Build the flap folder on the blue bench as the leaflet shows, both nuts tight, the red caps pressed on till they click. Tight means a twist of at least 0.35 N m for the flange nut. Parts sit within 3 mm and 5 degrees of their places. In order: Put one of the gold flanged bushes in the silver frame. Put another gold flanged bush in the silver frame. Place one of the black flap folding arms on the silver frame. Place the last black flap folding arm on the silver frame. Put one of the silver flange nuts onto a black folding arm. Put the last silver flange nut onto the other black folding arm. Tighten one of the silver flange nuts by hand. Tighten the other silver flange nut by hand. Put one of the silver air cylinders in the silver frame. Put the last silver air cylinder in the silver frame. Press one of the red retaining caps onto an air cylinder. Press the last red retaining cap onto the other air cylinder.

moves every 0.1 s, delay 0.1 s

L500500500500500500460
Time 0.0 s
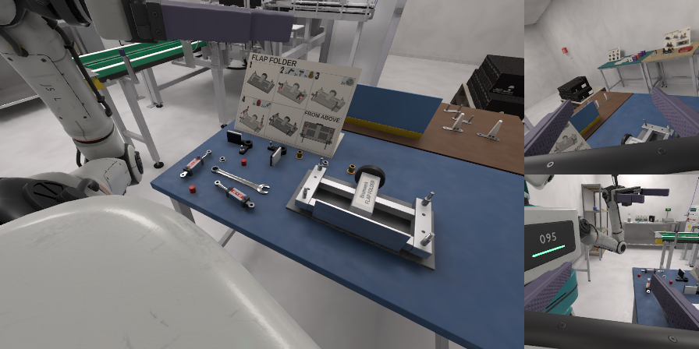C543 R558543270408511538540514591128e600583188 L501507336596510526523521405128e424572337

L503504502499500501460
L507509505498500502460
L513518510497499504500
L520527515496499507500
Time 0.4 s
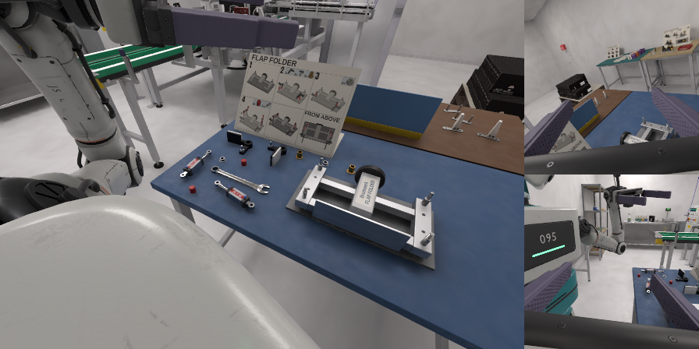C543 R558543270408511538540514591128e600583189 L505512338596514526523519405106e425574337

L525533519495498508460
L527536521494498509460
L527538521494498509460
L527539521494497510460
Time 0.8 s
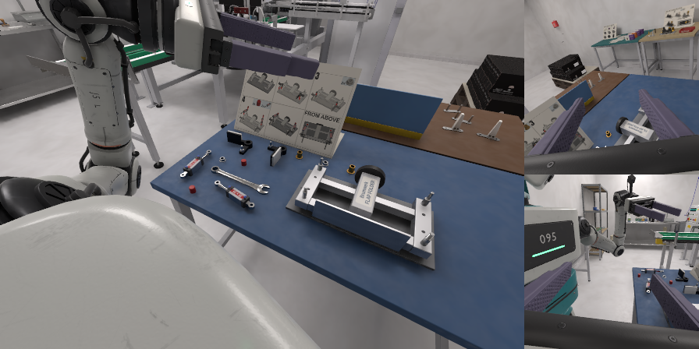C543 R558543270408511539540514591128e600583189 L516528347592529526523514404086e423576335

L528538521494497510460
L528538522494497509475
L528538522494497509500e505489508
L527538522494497509500e511490510
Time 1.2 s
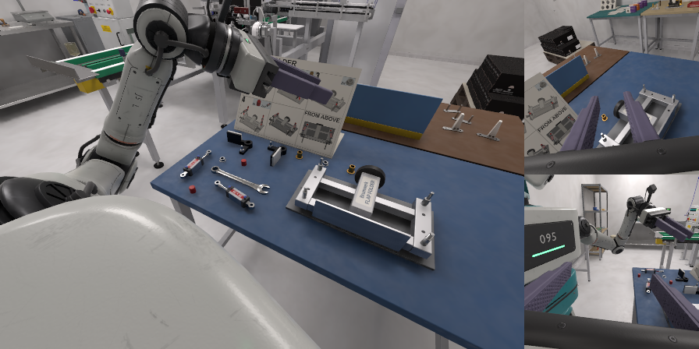C543 R558543270408511539540514591128e600583189 L529545357585545526525508404039e423572337

L527537522494496509500e519493511
L527537521494496509500e526499510
L528538521495496509500e531503509
L528538522495496510500e534504508
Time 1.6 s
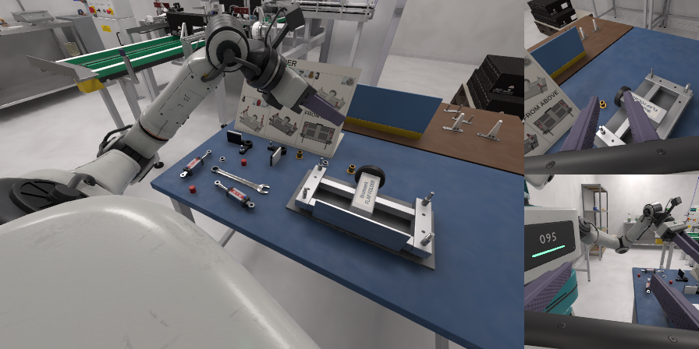C543 R558543270408511539540514591128e600583189 L540560365578558526529503404039e430570341

L527537522495496510500e537505506
L527536521495496509500
L527537521495495509500
L527537522496495509500
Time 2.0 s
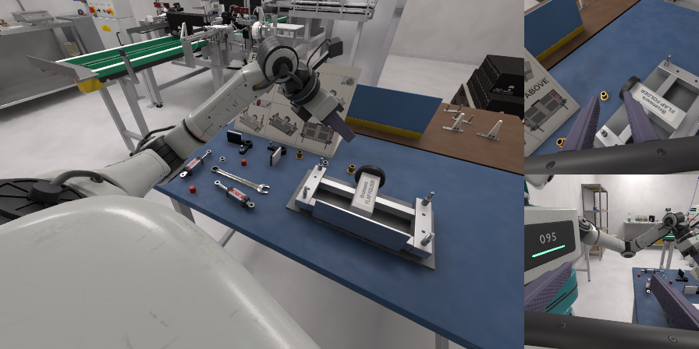C543 R558543270408511539540514591128e600583189 L553579376565572524535500406039e450573343

L526537521496495510500
L526538521496495510500
L524536519496495509500
L520533516497495508500
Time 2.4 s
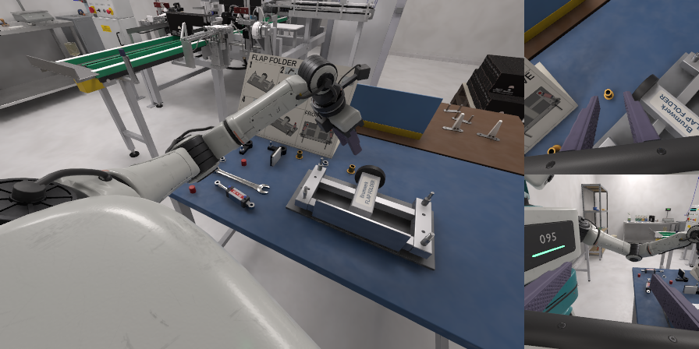C543 R558543270408511539540514591128e600583189 L563594384553582523541499409039e463572343

L514526512498496506500
L507518506499497504500
L503510503
L501503501500499500500
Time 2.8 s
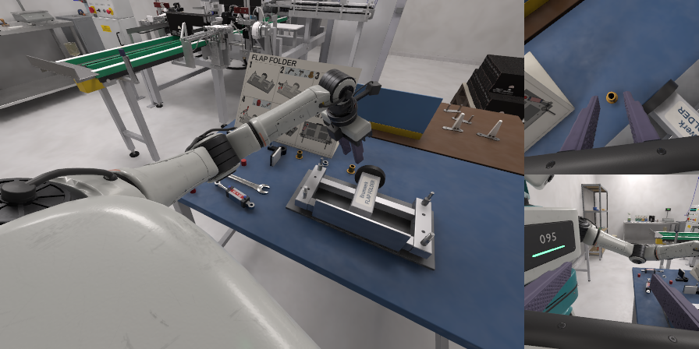C543 R558543270408511539540514591128e600583189 L569605388545587523545500411039e474570342

hold
hold
L501505502
L503511503
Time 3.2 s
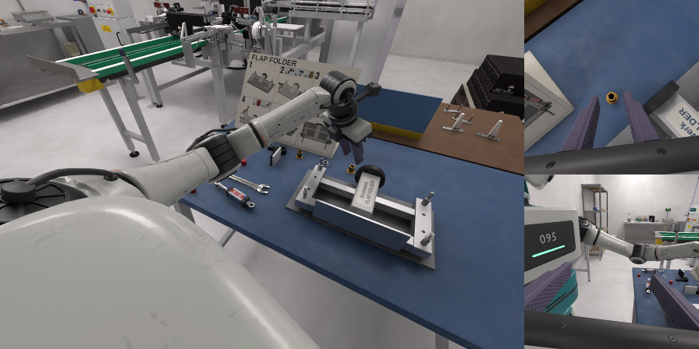C543 R558543270408511538540514591128e600583189 L569606388544587523546500411039e475570342

L505517503
L506520503
L506521503
L505519503
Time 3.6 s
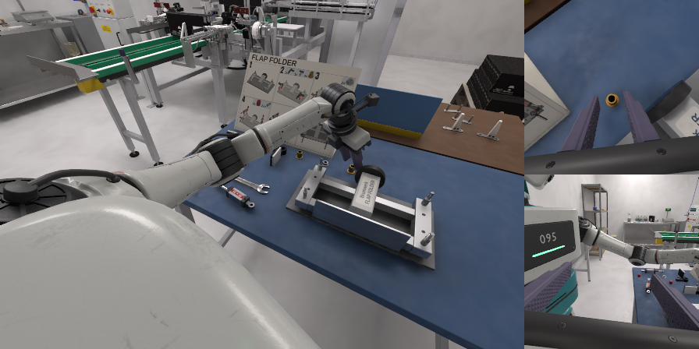C543 R558543270408511538540514591128e600583189 L571614390544587523546500411039e477572340

L504515502
L503510502
L501505501
hold
